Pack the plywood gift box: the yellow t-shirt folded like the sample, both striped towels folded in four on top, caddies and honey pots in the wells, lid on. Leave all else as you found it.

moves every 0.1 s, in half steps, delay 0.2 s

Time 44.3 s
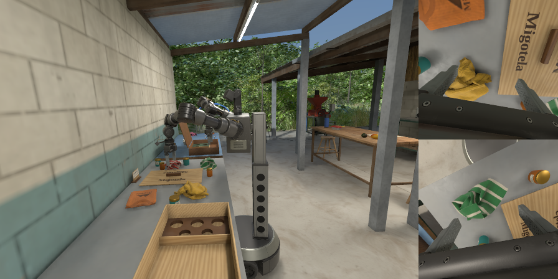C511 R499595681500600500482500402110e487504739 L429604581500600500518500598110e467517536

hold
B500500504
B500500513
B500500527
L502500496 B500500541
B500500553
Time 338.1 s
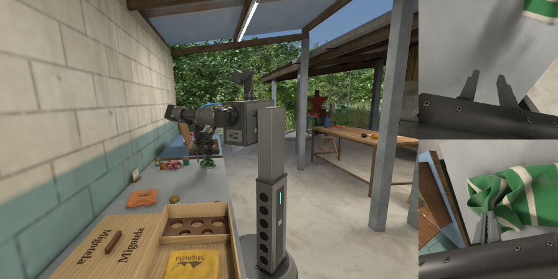C511 R491634698490579560512561422002e529535683 L479621628498600508597500525034e438519592

R499482514464484497500 L503506528498498500500
R499482514464486497500e562476570 L501508530498496500500
R499482514466486497500e557480560 L501512532
R497486516470482497500 L504522543
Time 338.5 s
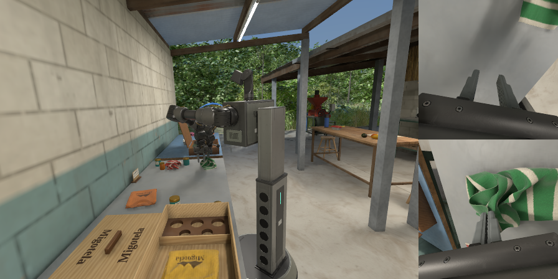C511 R491631701487591540522542412002e539528697 L479622633498600507596500527034e441521595

R496488518474480496500 L509532553500498500500
R496492520478480496500 L510540563
R496494520480482494500 L512544569500498498500
R498496520480482494500 L511546571500498498500
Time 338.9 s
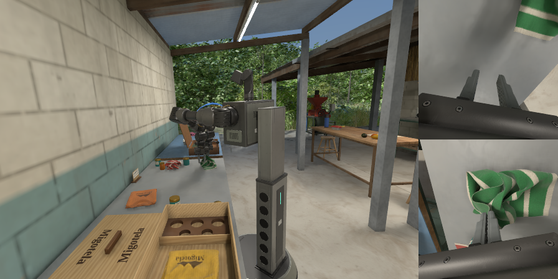C511 R490628704486597521534525409002e547525704 L480627643498600506596500528034e445526602

R498494520480480494500 L511548571500498498500e548538545
R498494520480480494500 L511548571500498498500e554538547
R496494520480480496500 L511546571
R498496518482484494500 L512542563500498500500
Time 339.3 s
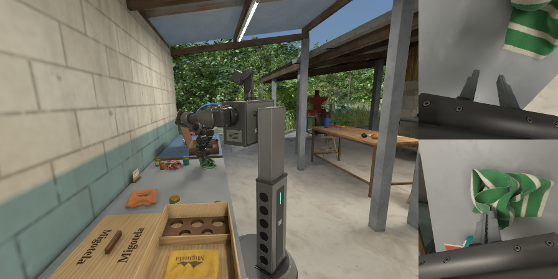C511 R490627707488599509545513411002e550525706 L482635655500600505596499529034e452532608

R499496514486486497500 L509534553
R499496508490490497500 L507524537502498500500
R499496506494492497500 L504516524
L501508514
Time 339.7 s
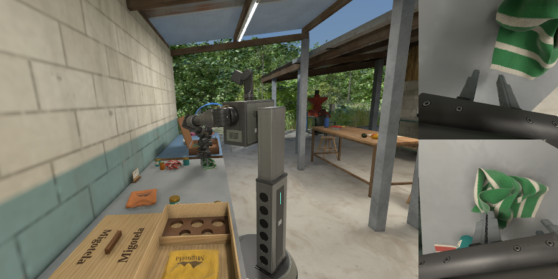C511 R490626711490599496555502416002e550526706 L484644668500600505595498530034e464540617

L500504504500500500500
hold
hold
hold
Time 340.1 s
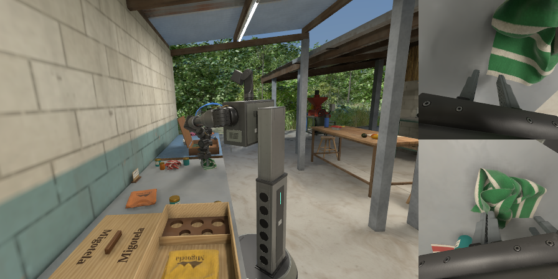C511 R490626711491600495556501417002e549526706 L484645669500600505595498531034e466541618

L500508500
R500500500498500500500 L498516500500498500497
L496522498
R500500500 L496522498
L496524498
